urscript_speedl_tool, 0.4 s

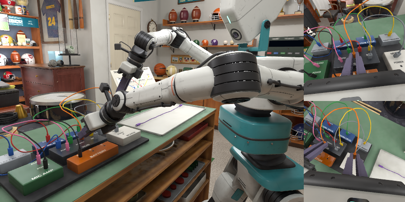R -143 190 824, -44 89 13, 28 0 96, 10. L -242 288 681, -66 58 48, 59 0 81, 10. Base. Camera 380, 0 23 97, 100 -1 0

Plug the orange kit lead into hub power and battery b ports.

speedl(in_tool([0.000, 0.000, 0.000, 0.00, 0.00, 0.00]), a=5) # right
rq_move(254) # right
speedl(in_tool([-0.017, 0.000, 0.013, 0.00, 0.00, 0.00]), a=5) # left
rq_move(254) # left
set_base([0.000, 0.000, 0.000])
